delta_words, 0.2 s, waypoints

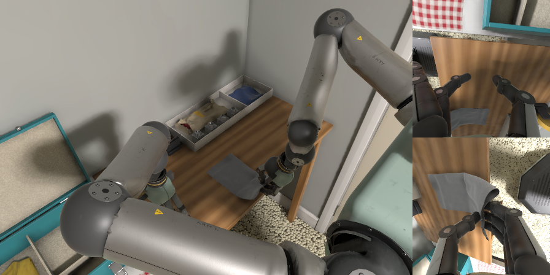R 175 794 605, -25 93 26, 66 36 -66, 0, tips 0 -9 144, 23 7 146, 0 8 146, -23 8 146. L -154 767 499, -4 100 5, -71 -6 70, 39, tips 0 30 145, 23 -102 130, 0 -27 146, -23 -103 129. Base. Camera 886, -2 69 72, 100 3 0

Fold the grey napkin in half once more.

R up 13 away 1 tipnear 2 tipright 2t500501500i500500500m500498499r500501500 L right 0 open 1t500500500i500500500m500501500r500500500 B500500500
